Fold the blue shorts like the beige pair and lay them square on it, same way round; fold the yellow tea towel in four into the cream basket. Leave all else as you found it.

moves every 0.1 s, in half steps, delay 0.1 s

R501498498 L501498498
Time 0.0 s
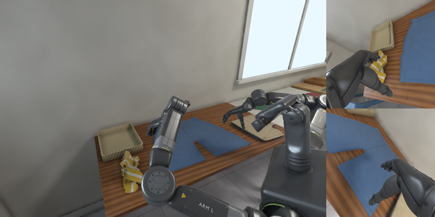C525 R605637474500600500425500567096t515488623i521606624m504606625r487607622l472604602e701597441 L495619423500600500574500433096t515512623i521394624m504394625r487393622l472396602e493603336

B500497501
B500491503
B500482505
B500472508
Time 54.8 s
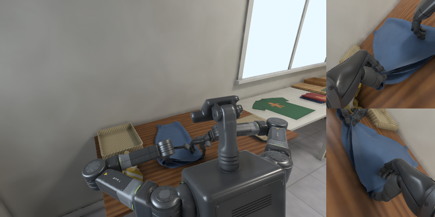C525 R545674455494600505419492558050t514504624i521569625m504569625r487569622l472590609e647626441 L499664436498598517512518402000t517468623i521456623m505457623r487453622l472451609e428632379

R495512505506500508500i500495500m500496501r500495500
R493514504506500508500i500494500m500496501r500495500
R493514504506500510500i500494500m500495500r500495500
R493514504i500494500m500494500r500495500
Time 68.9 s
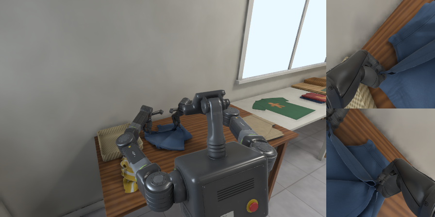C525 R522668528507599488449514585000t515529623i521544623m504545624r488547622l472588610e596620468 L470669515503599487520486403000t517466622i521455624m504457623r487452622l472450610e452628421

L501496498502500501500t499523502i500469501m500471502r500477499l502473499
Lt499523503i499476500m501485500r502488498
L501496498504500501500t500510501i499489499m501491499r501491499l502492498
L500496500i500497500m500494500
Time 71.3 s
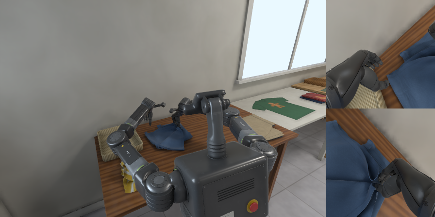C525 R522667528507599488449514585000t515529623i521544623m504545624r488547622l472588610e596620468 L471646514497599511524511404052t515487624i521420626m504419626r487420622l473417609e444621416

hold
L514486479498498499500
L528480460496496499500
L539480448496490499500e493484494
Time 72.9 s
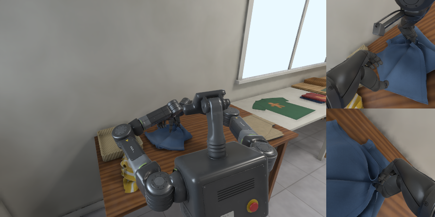C525 R522668528507599488449514585000t515529623i521544623m504545624r488547622l472588610e596620468 L504644482498600503551504414052t515487624i521420626m504419626r487420622l473417609e451613419

L551518466498490499500e537452508
L549522472499488498500e541464511
L546524475499490498500e536480512
L541526480499490498500e534486511
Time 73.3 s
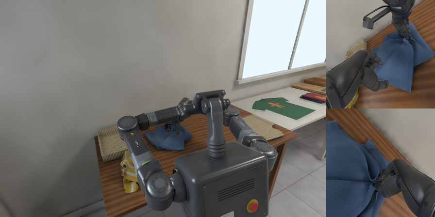C525 R522667528507599488449514585000t515529623i521544623m504545624r488547622l472588610e596620468 L514648476499600502558502418052t515487624i521420626m504419626r487420622l473417609e457603421

L538526481498492499500e536488512
L533524486498492499500e532492511
L528522489498494499500
L523516492
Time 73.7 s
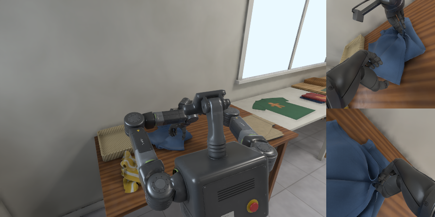C525 R522668528507599488449514585000t515529623i521544623m504545624r488547622l472588610e596621468 L522653472499600501562501422052t515487624i521420626m504419626r487420622l473417609e464601423

L521516491498496499500
L516512494500496500500
L512510493500496500500
hold
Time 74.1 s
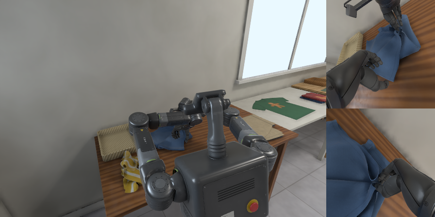C525 R522668528507599488449514585000t515529623i521544623m504545624r488547622l472588610e596620468 L526657471500600500565500424052t515487624i521420626m504419626r487420622l473417609e468602425

hold
L499498498
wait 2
L499500498
L497504497500502500500
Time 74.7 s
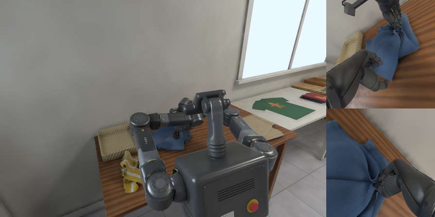C525 R522668528507599488449514585000t515529623i521544623m504545624r488547622l472588610e596620468 L527658471499600500566500424052t515487624i521420626m504419626r487420622l473417609e469603425

L493508496502504501500
L491512495502504501500
L491516495502504501500
L492520498502506501500
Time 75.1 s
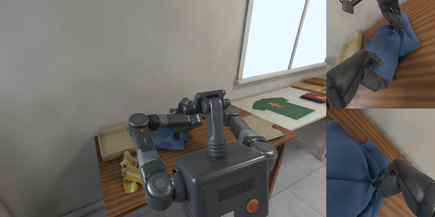C525 R522668528507599488449514585000t515529623i521544623m504545624r488547622l472588610e596620468 L526660470499600501564501423052t515487624i521420626m504419626r487420622l473417609e468604425

L492522498502506501500
L495522496502506501500
L495524496502504501500
L497524497502506501500
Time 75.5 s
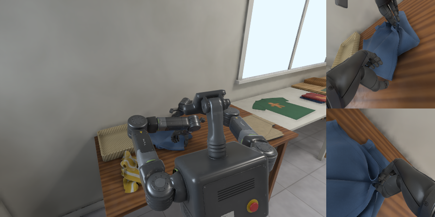C525 R522668528507599488449514585000t515529623i521544623m504545624r488547622l472588610e596620468 L524665470499600502561502421052t515487624i521420626m504419626r487420622l473417609e466606425

L497526497
L499526498501504502500
L499528498e503508503
L501528498
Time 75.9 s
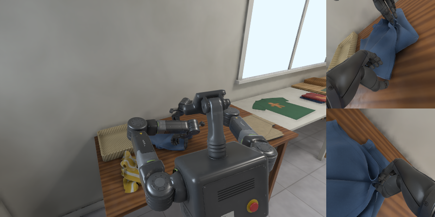C525 R522668528507599488449514585000t515529623i521544623m504545624r488547622l472588610e596620468 L524670470498600503558503419052t515487624i521420626m504419626r487420622l473417609e465609426

L499522498
L501516498
hold
hold
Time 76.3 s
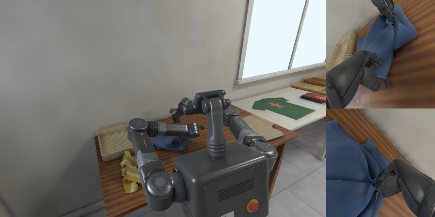C525 R522667528507599488449514585000t515529623i521544623m504545624r488547622l472588610e596620468 L524674470498600503558504419052t515487624i521420626m504419626r487420622l473417609e466611426

L499502498
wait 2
L498502499t500494500i500505500m500505500r500505500l500506500
L498502501
L495502503i500505500m500505500r500506500l500506500
L495500505502498501500t500495500i500506500m500505500r500506500l500506500
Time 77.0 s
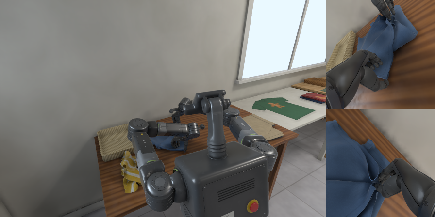C525 R522668528507599488449514585000t515529623i521544623m504545624r488547622l472588610e596620468 L524674471498600503558504419047t515485624i521423626m504423626r487423622l473422609e466611426

L493500504t500495500i500506500m500505500r500506500l500506500
L493500504t500495500i500506500m500506500r500506500l500505500
L495500503501500502500t500495500i500506500m500506500r500506500l500505500
L495500503503500503500t500495500i500507500m500506500r500506500l500505500
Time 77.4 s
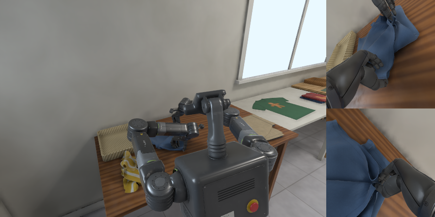C525 R522668528507599488449514585000t515529623i521544623m504545624r488547622l472588610e596620468 L523674472498600503559504419038t515482625i521429626m504429626r487431622l472429609e465611426

L495500503t500494500i500507500m500506500r500506500l500505500
L493502502503500503500t500494500i500507500m500506500r500506500l500505500
L493502504503500503500t500493500i500507500m500506500r500506500l500505500
L495502503505500504500t500492499i500507499m500506499r500506499l500505500
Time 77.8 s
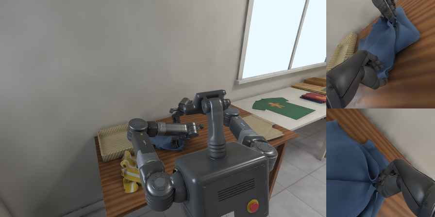C525 R522667528507599488449514585000t515529623i521544623m504545624r488547622l472588610e596620468 L522674473497600505559506419027t515478625i521437626m504436626r487439622l472435609e465611426

L495502505505500504500t500491499i500508499m500506499r500506499l500505500
L495502503507500506500t500492500i500507500m500505500r500506500l500505500
Lt501494500i500505500m500505500r500505500l500505500
Lt501493500i500507499m500505500r500505500l500505500
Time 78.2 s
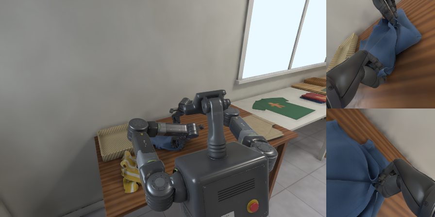C525 R522668528507599488449514585000t515529623i521544623m504545624r488547622l472588610e596620468 L522674474494600508558510419012t514471625i521446626m504444625r487446622l472441609e466610426

Lt500492499i500506498m500505500r500505500l500505500
Lt500492499m500505500l501505500
Lt500491499m500505500l501505500
hold
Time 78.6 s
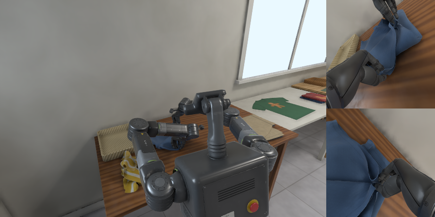C525 R522668528507599488449514585000t515529623i521544623m504545624r488547622l472588610e596620468 L522674474494599509558511419003t515468625i521451625m504449626r487452622l472448609e466610426

Lt501487496i499504498m500504498
Lt503470488i498514494m501509495
Lt506457477i497522489m502513493
Lt507455474i497525487m502513492
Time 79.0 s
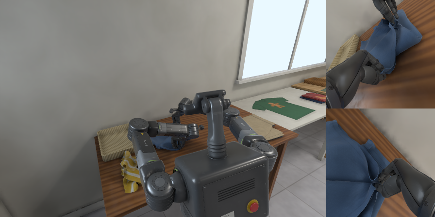C525 R522668528507599488449514585000t515529623i521544623m504545624r488547622l472588610e596620468 L521674474493599509558511420000t514465625i521450625m503451626r487453622l473451609e466610426

Lt507455474
hold
Lm502513493
L499498498
L499492498
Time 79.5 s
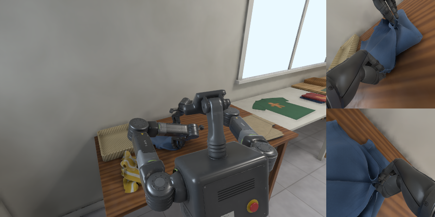C525 R522667528507599488449514585000t515529623i521544623m504545624r488547622l472588610e596620468 L521674474493599509558511420000t515463625i522450625m504452625r487453622l473451609e466610426

L498486499
L498480499499500498500
L496476499
L494470498497500497500
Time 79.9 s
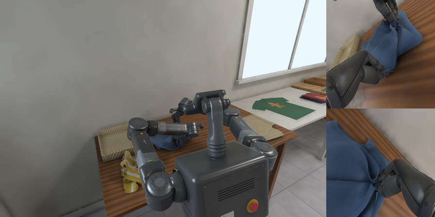C525 R522668528507599488449514585000t515529623i521544623m504545624r488547622l472588610e596620468 L521672474494599508558510419000t515462625i522450626m504452626r487453622l473451609e465609426

L494466500
L491464502497500497500
L489462503497500497500e490480491
L484460504497500497500e485476488
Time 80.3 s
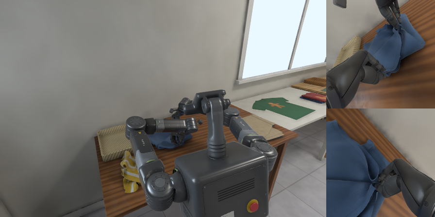C525 R522667528507599488449514585000t515529623i521544623m504545624r488547622l472588610e596620468 L520666475496600506558508419000t515462625i522450626m504452626r487453622l473451609e464607425

L480458505497500497500
L474458505495500496500
L467458508
L462460508497500497500
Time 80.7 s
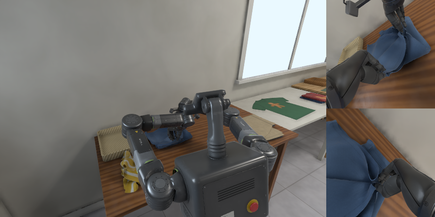C525 R522667528507599488449514585000t515529623i521544623m504545624r488547622l472588610e596620468 L516658476498600503559504419000t515462625i522450626m504452626r487453622l473451609e460603422

L462464508497500497500
L460466510495500496500
L459470514
L461474514497500497500
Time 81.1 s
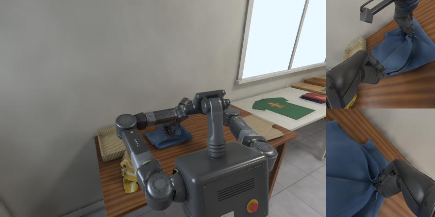C525 R522667528507599488449514585000t515529623i521544623m504545624r488547622l472588610e596620468 L508651478500600501559501419000t515462625i522450626m504451626r487453622l473451609e455600418

L458478516
L456478517496500499500
L455480519496500499500
L455480521e485494488
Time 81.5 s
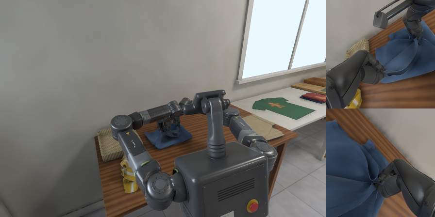C525 R522668528507599488449514585000t515529623i521544623m504545624r488547622l472588610e596620468 L500647482501600498559498419000t515462625i522450626m504451626r487453622l473451609e450600416

L454484523499500498500
L454486525499500498500
L455490527497500497500
L459494528
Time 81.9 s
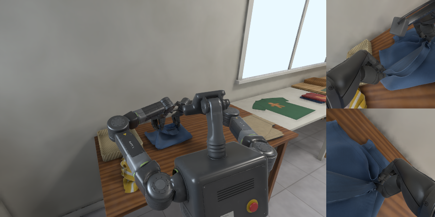C525 R522667528507599488449514585000t515529623i521544623m504545624r488547622l472588610e596621468 L491644487503600497558496419000t515462625i522450626m504451626r487453622l473451609e447600413

L463500529498500499500
L465508530499500498500
L462516531497500497500
L464520532
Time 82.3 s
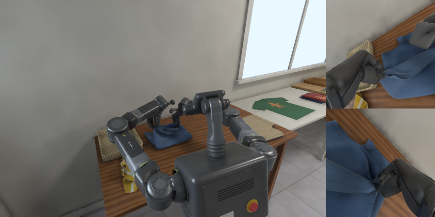C525 R522667528507599488449514585000t515529623i521544623m504545624r488547622l472588610e596621468 L484645493504600494558493419000t515462625i522450626m504451626r487453622l473451609e446602413

L466522532498500499500
L469526531498500499500
L469526529496500499500e511514511
L472528528
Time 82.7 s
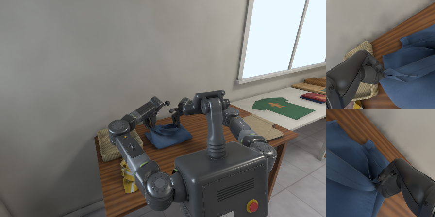C525 R522668528507599488449514585000t515529623i521544623m504545624r488547622l472588610e596621468 L477650500505600492558491419000t515462625i522450626m504451626r487453622l473451609e446606415

L476528527499500498500
L479532523
L482532522499500498500
L486532521
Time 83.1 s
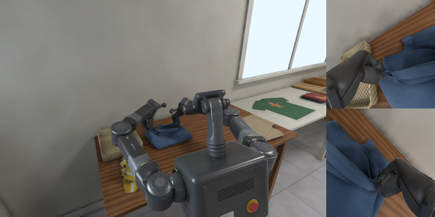C525 R522668528507599488449514585000t515529623i521544623m504545624r488547622l472588610e596620468 L473657505507599491558488419000t515462625i522450626m504452626r487453622l473451609e448609417

L489532518498500499500
L492528514
L492524512
L495522509500500500500
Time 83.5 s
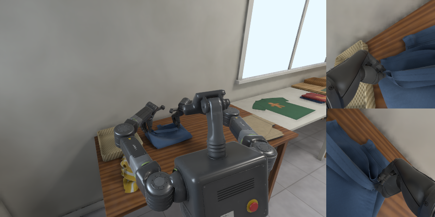C525 R522668528507599488449514585000t515529623i521544623m504544624r488547622l472588610e596620468 L470663509507599489558487420000t515462625i522450626m504452626r487453622l473451609e450613419

L496518507
L496514505
L498506501500500500500
L500500500
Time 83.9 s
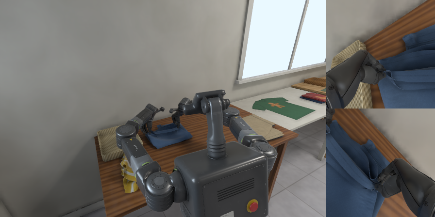C525 R522668528507599488449514585000t515529623i521544623m504544624r488547622l472588610e596620468 L470667511508599489558487420000t515462625i522450626m504452626r487453622l473451609e452616421

hold
hold
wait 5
Rt504534485i498484491m501493495r500502500 Lt506461478i497522488m501510493r500498500l499498501
Rt502518495i500502500m500509500r498515503l501498500 Lt503482492i499504497m500495498r500491501l497488502
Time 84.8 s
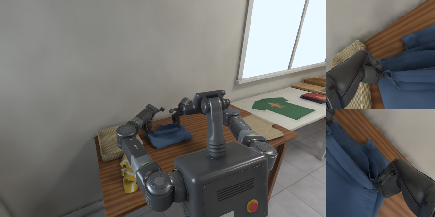C525 R522668528507599488449514585000t515529623i521544623m504544624r488547622l472588610e596620468 L470667511508599489558487420000t515462625i522450626m504452626r487453622l473451609e452616421

Rt500494501i501526504m500525502r499525501l500497500 Lt501513500i500481501m500476500r499473502l498475501
R501496498502500501500t500483502i500531503m500535503r498530500l500497500 Lt500527501i500473500m500472500r500473501l500474500
Rt499477502i499530500m500525500r500516499l500499499 L501498498502500501500t500531501i499474499m501478500r501483499
R501496498503500503500t500487500i499515498r501505499 L501496498t500516500m501489500r501491498l501490499
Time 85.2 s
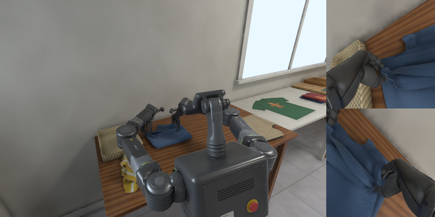C525 R522667528507599489449513585037t515521624i521571627m504574627r486575623l472585610e596620468 L470667511508599489558487420036t515478625i522428626m503427626r487426623l471425611e452616421

R500496500t500496500r502504499l501498500 L501496498503500503500i500495500m501496500r500494499l502494499
R500496500503500503500r501504499 L500494500503500503500t500499500l501496499
R498494501505500504500 L499494502507500504500i500501500
R499492504509500505500 L498494506509502505500
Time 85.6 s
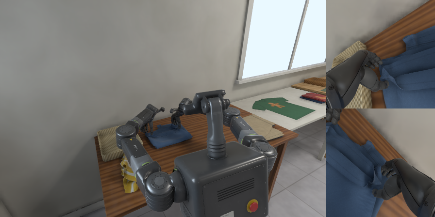C525 R521667528505599491448511585052t515513624i520581625m504580625r487580622l473583609e597621468 L469667511506599491558489419053t515487624i521419626m504420626r487419622l472417610e452616421

R497490510512500508500 L495492509512504508500
R498490516514500508500 L492490512512504509500
R497488518514500508500 L491486516514504510500
R497484518514500508500 L493484517514506510500
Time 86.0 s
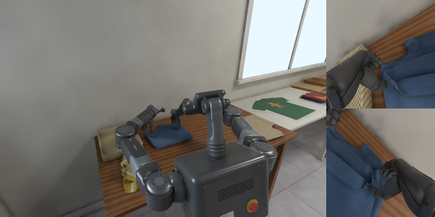C525 R521666531501600499448501586052t515513624i520581625m504580625r487581622l473583609e600621468 L468666514501600499557499418052t515487624i521420625m504420626r487419622l472417609e451616420

R497478518514500508500 L493478517512506508500e502490499
R497472518512500508500 L493472517512508508500
R498464516511500507500e498488499 L494466515511508507500
R501462513511500507500e502486499 L497464512511510507500
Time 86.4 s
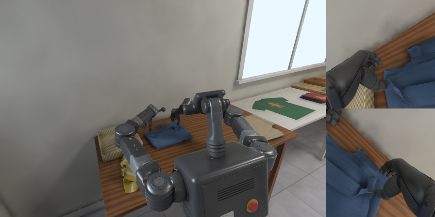C525 R520662535496600507448491585052t515513624i520581625m504580625r487581622l473583609e601621468 L467661518495600507552509415052t515487624i521420625m504420626r487419622l472417609e451614420

R501460502509502505500 L500462500509512505500
R505462489505504504500 L507462489508516502500
R510458472503504503500 L516458473504518501500
R517458459504506501500 L521456460502520501500
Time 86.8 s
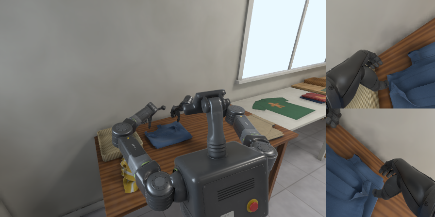C525 R520655536493599512450486585052t515513624i520581625m504580625r487581622l473583609e603618468 L467655519493599513545515412052t515487624i521420625m504420626r487419622l472417609e448611418

R520460449504506501500 L530458450502520501500
R522466444502506501500 L532466444504520501500
R522478444501506502500e538484492 L532476444504520501500e467484470
R521486446 L529488446502520501500
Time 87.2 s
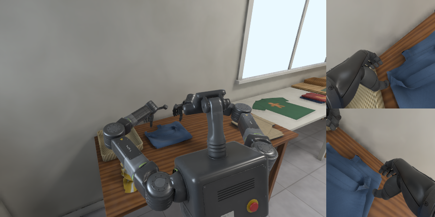C525 R524648526492599515454483587052t515513624i520581625m504580625r487581622l473583609e611614466 L473647509494598516532517407052t515487624i521420625m504420626r487419622l472417609e441608411

R521494446500506500500 L531496448500520500500
R521500446500506500500 L531500448500520500500
R519504445500506500500 L531504446500518500500
R519506445500504500500 L530508442500518500500
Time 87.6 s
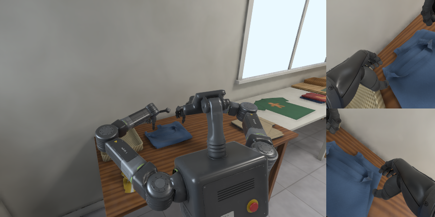C525 R528647516492598516457482589052t515513624i520581625m504580625r487581622l473583609e618613465 L479647499496598518519518404052t515487624i521420625m504420626r487419622l472417609e435606406

R519510445500504500500 L530512444500518500500
R517514447500504500500 L529514446501516498500e478504475
R516516448500504500500e516498494 L528518450501514498500
R515518454500504500500 L525518455500514500500
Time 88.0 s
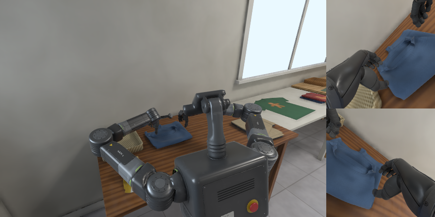C525 R532650506492598517460481590052t515513624i520581625m504580625r487581622l473583609e624614463 L485650489499598519508519402052t515487624i521420625m504420626r487419622l472417609e430608400

R514514462500504500500 L519518462500512500500
R511518466 L518516465500510500500
R509514475500502500500 L514514473500506500500
R506510479 L512510480500506500500
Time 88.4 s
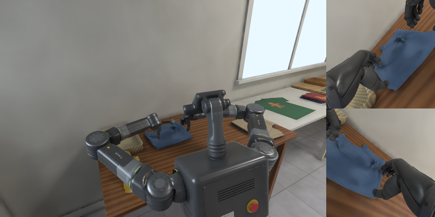C525 R534653499493598517462481591052t515513624i520581625m504580625r487581622l473583609e627614462 L489653482500598519501519402052t515487624i521420625m504420626r487419622l472417609e427609397

L506506487
R502500494
hold
hold
hold
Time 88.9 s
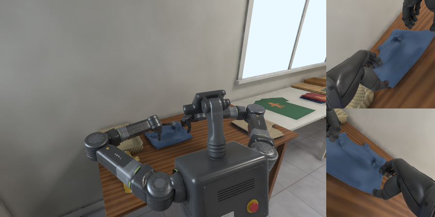C525 R535655497493598517463481591052t515513624i520581625m504580625r487581622l473583609e628615462 L490655480500598519499519402052t515487624i521420625m504420626r487419622l472417609e427610396

R492500498499498498500
R484504500495494496500
R471510500491490494500
R465516501488486492500
R456518501484482491500
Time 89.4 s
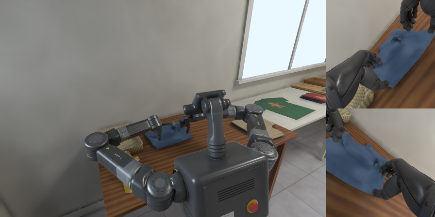C525 R532656497494599514459485590052t515513624i520581625m504580625r487581622l473583609e625615463 L490655480500598519499519402052t515487624i521420625m504420626r487419622l472417609e427610396

R454520502480480490500
R455522504478478488500
R459524507479476486500
R468522510482478489500
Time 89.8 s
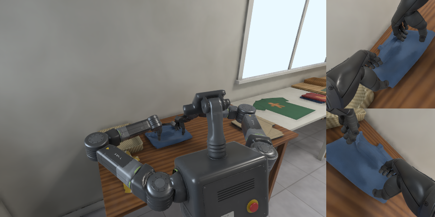C525 R524660497501600501447500585052t515513624i520581625m504580625r487581622l473583609e615616466 L489655480500598519499519402052t515487624i521420625m504420626r487419622l472417609e427610396

R478522511484482489500
R487520511489484493500e470506504
R490520508491486494500
R492518508493486494500
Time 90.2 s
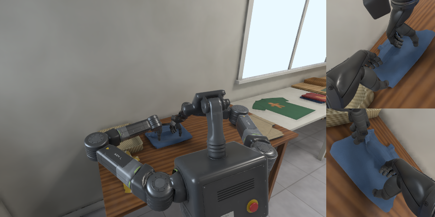C525 R519665499509599490436514576052t515513624i520581625m504580625r487581622l473583609e607617467 L489655480500598519499519402052t515487624i521420625m504420626r487419622l472417609e427610396

R492518508493488494500
R491512510495490495500
R491506510497492497500
R492500512
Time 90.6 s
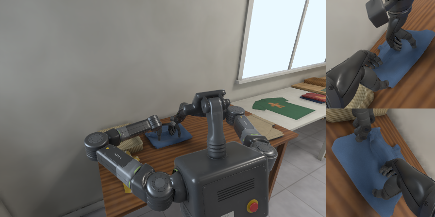C525 R517669501514598486431520570052t515513624i520581625m504580625r487581622l473583609e603619468 L489655480500598519499519402052t515487624i521420625m504420626r487419622l472417609e427610396

R491498516
R491498518500500500500
R492498521
R492498521
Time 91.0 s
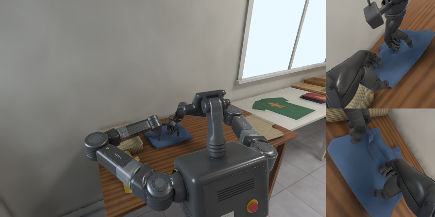C525 R515669504515598486430521568052t515513624i520581625m504580625r487581622l473583609e600620468 L489655480500598519499519402052t515487624i521420625m504420626r487419622l472417609e427610396

R492498523
R490498522
R489498524
R489496526
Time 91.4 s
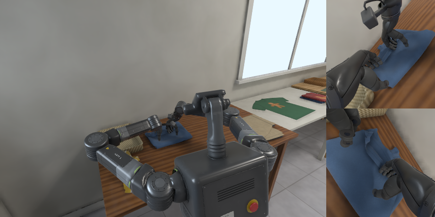C525 R513669509515598485430521568052t515513624i520581625m504580625r487581622l473583609e595620468 L489655480500598519499519402052t515487624i521420625m504420626r487419622l472417609e427610396

R489496526
R491498526
R491498525
R491498525
